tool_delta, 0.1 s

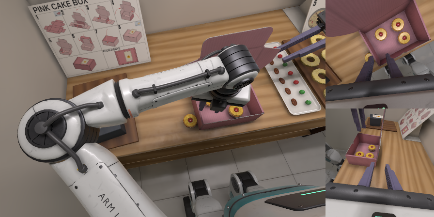R 389 465 398, -81 57 -13, -16 0 99, 35. L 118 496 216, 3 99 14, 98 0 -19, 40. Base. Camera 627, -7 91 40, 100 8 0

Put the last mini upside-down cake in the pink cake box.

R500500500 L496491501497500518532 B500500500
